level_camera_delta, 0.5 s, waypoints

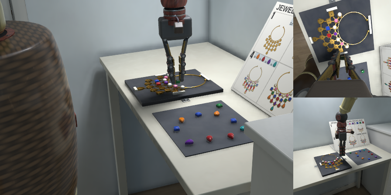R 70 392 1078, 1 100 0, 100 -1 10, 14. Camera 1246, -2 39 92, 100 6 0

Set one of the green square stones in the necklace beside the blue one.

R449499613500481501487
